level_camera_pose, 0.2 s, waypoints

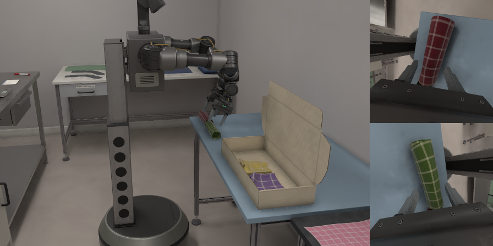R 171 712 2001, -43 90 -11, -88 -44 -17, 66. L 148 712 2168, -44 90 -3, 88 44 16, 65. Base. Camera 776, 0 34 94, 100 1 0
R543678750457590489412456483066 L537678792456590497588544516065 B500500500

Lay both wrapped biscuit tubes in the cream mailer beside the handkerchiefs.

R542679750458590490412457483066 L537679792 B500500499
